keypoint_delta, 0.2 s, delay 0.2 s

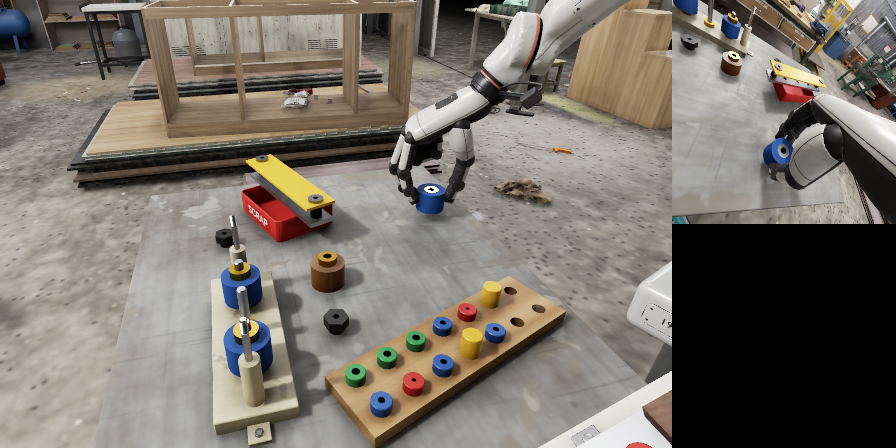R 169 379 744, 0 100 1, -99 0 12, 42, tips 21 30 177, 34 94 178, 9 94 178, -14 59 80, -31 59 73. Base. Camera 1284, 0 52 86, 100 1 0

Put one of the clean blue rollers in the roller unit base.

R460468455486501504514501496t501518497i499491498m500490497r499502499l500500500 B500500500
